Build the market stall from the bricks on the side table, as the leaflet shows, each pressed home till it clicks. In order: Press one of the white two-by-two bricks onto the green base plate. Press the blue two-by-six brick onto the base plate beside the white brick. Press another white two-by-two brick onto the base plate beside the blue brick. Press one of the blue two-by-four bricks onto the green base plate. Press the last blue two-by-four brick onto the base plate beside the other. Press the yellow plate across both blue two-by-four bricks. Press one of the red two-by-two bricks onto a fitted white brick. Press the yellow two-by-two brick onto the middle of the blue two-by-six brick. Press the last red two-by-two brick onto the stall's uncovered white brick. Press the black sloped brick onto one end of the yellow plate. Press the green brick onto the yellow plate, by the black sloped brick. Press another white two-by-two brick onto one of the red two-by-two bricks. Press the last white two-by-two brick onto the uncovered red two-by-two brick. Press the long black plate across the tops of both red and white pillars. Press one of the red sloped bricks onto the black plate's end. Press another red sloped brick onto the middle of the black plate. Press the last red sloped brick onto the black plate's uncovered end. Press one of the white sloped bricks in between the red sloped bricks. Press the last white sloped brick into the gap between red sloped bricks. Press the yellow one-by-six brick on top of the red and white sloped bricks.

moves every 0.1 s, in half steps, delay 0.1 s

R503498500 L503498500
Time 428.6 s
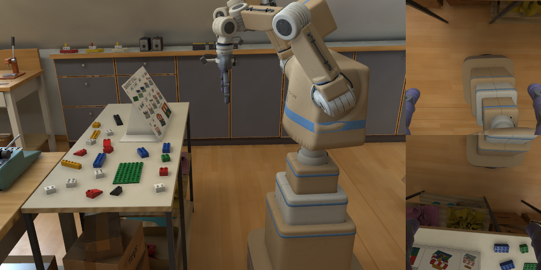C522 R520591656500600501503501400126t500426646i500574647e569526687 L518594578500600500496500600126t500575646i500426647e569529549

R498496509500502503500
R487492523499502507500
R473488543498504514500
R461486562500506521500
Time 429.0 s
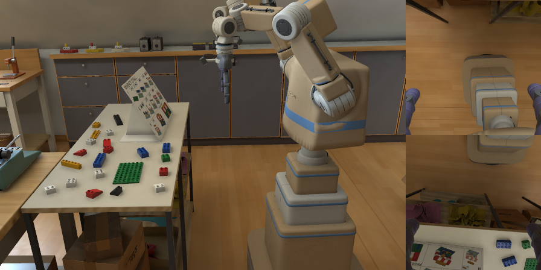C522 R518590659496600500502500400126t500426646i500574647e569526688 L518594578500600500496500600126t500575646i500426647e569529549

R453484573500508524500
R450482576501508525500
R449480575503510527500
R450480573502510528500
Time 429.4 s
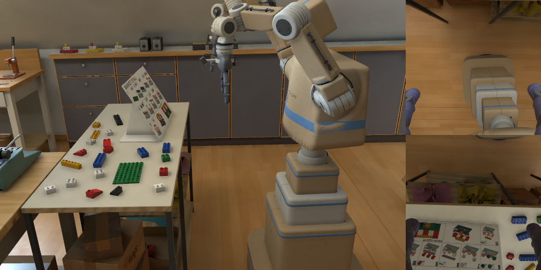C522 R506587675479598501496500400126t500426646i500574647e571527699 L518594578500600500496500600126t500575646i500426647e569529549

R455482568501508525500
R458484562504506522500
R467488546504506517500
R483490525501504511500
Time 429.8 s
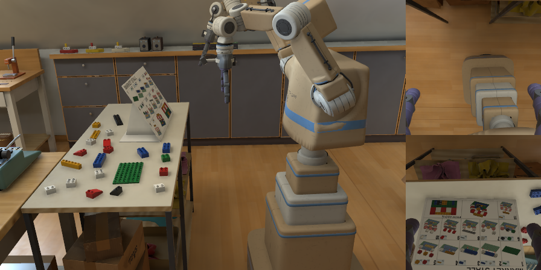C522 R496584690463593503491500400126t500426646i500574647e573529708 L518594578500600500496500600126t500575646i500426647e569529549

R494492513502502507500
hold
hold
hold
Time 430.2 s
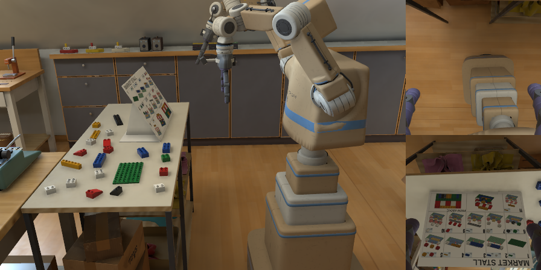C522 R494583693460591504490500401126t500426646i500574647e573530710 L518594578500600500496500600126t500575646i500426647e569529549

R503498497
hold
R504496496
hold
R504496496
hold
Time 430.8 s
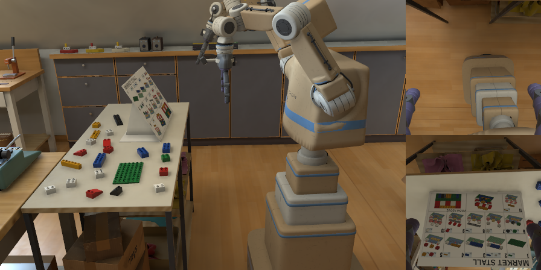C522 R494583692460591504490500401126t500426646i500574647e573529710 L518594578500600500496500600126t500575646i500426647e569529549

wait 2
R503500497499500499500
R502510491496496496500e482512508
R503526484493492493500e475520515
R503540479488490489500e470526521
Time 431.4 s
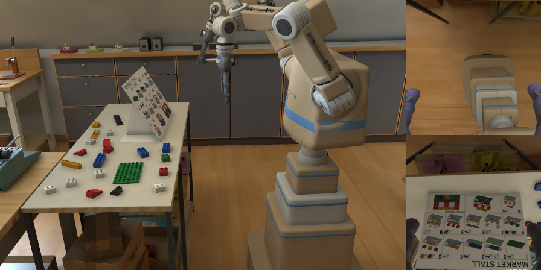C522 R494584692461592502491499400126t500426646i500574647e572530711 L518594578500600500496500600126t500575646i500426647e569529549

R504550471482488487500e465536527
R508560467479486484500e459546533
R514568467475484480500e458556540
R517572467469484480500e459566546
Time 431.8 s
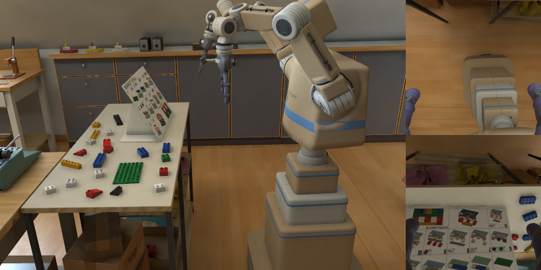C522 R495596686471595488499488401126t500426646i500574647e565538717 L518594578500600500496500600126t500575646i500426647e569529549

R522576466465484479500e463580553
R527572473462486479500e472590555
R532566483458490481500e483594558
R535562494458494484500e498598560
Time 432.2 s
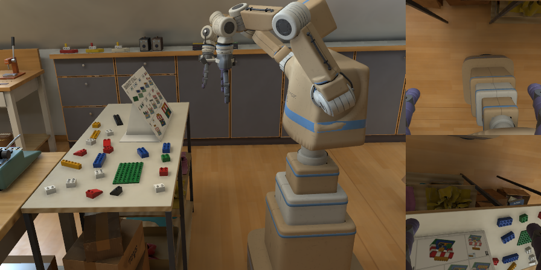C522 R500613678488592463506463407126t500426646i500574647e558554728 L518594578500600500496500600126t500575646i500426647e569529549

R536558508460500485500e510604560
R535552521461506487500e526600555
R537548536464510489500e544592556
R540542552468514493500e560582553
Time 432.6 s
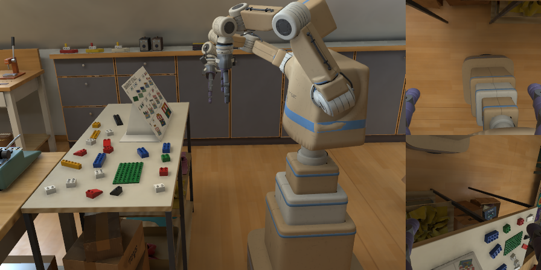C522 R507625679498578437500437422126t500426646i500574647e561576742 L518594578500600500496500600126t500575646i500426647e569529549

R542538567476518497500e575566546
R545534578484522497500e581546538
R551528586491524498500e590528532
R554520589499522499500e586506524
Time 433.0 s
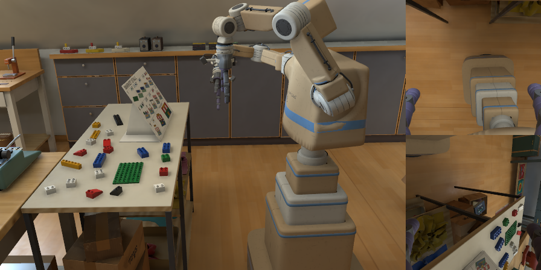C522 R515634693491565424488424436126t500426646i500574647e578590752 L518594578500600500496500600126t500575646i500426647e569529549

R556512588506520500500
R556504585511518499500e578476509
R554496578517514499500e564464504
R552488568520510499500e554452497
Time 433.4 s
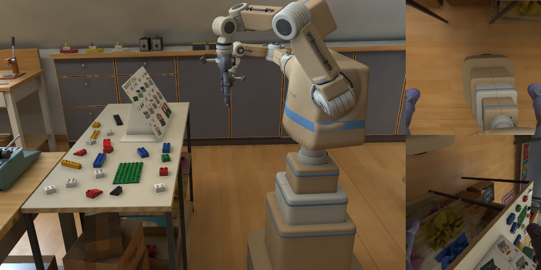C522 R527638713479567428478425437126t500426646i500574647e598588756 L518594578500600500496500600126t500575646i500426647e569529549

R547482561523508499500e546448493
R542478552523504499500e533448490
R536476541521502497500e522450487
R529476531520500496500e511454488
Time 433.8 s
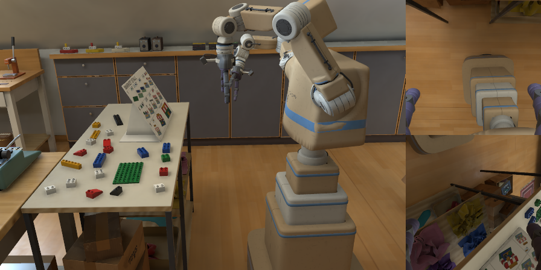C522 R536635728475577441474436428126t500426646i500574647e609577755 L518594578500600500496500600126t500575646i500426647e569530549

R522480523517498496500e505460488
R516482515514498496500e501468490
R512486511510498498500e500476492
R509490505506498500500
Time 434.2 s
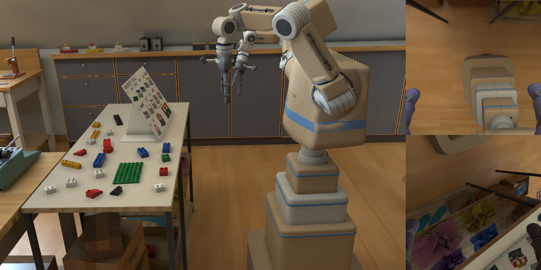C522 R541631734477584451473446420126t500426646i500574647e612568752 L518594578500600500496500600126t500575646i500426647e569530549

hold
hold
R495498479504500498500t500503500i500497500
R486496458508500497500t500512500i500488500
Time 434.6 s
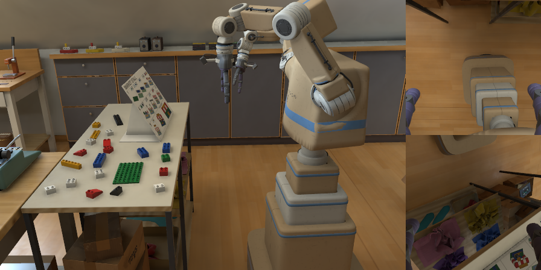C522 R542630735478586453473448419126t500426646i500574647e612566752 L518594578500600500496500600126t500575646i500426647e569530549

R478494440518500492500t500512500e464484498
R470494425529500486500t500510499i500489499e436458488
R469496418537502482500t500507500i500490500e415426466
R469496418540502482500t500506500i500489500e398402438
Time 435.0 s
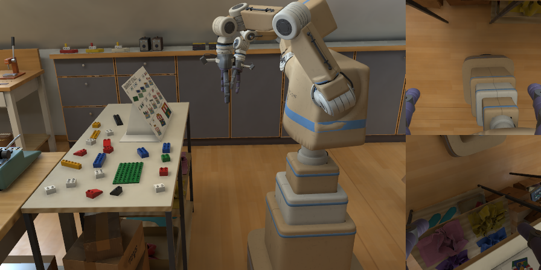C522 R537630724484592466470462412106t500438646i500561647e604562751 L518594578500600500496500600126t500575646i500426647e569529549

R470500419539500481500t500505500i500488500e386404414
R472518421530498484500t500506500i500489500e385436413
R473538425523498489500t500507500i500488500e389480432
R482544446512500495500t500508500i500488500e413514465
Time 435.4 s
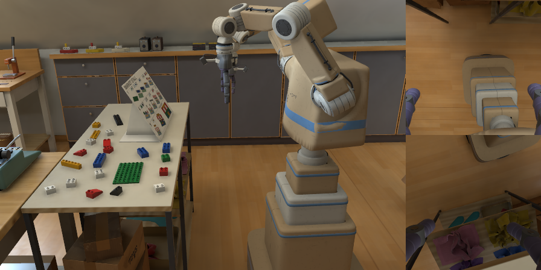C522 R531632708498600494467494406085t500446646i500547647e581543734 L518594578500600500496500600126t500575646i500426647e569530549

R491542468503500500500t500508500i500495500e446530492
R498524485t500508500i500495500e473522503
Rt500508500
Rt500508500
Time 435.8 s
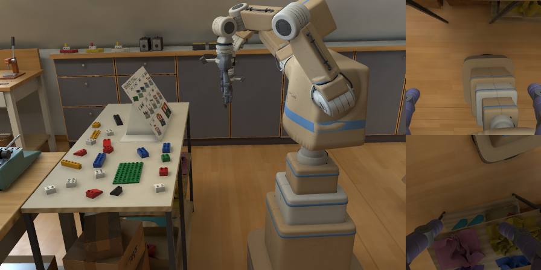C522 R527641700500600500467500406065t500456646i500538647e568546729 L518594578500600500496500600126t500575646i500426647e569529549

R501498499500500500500t500506499i500487498
R501498499t500503500i500499500
Ri500502500
B502499504
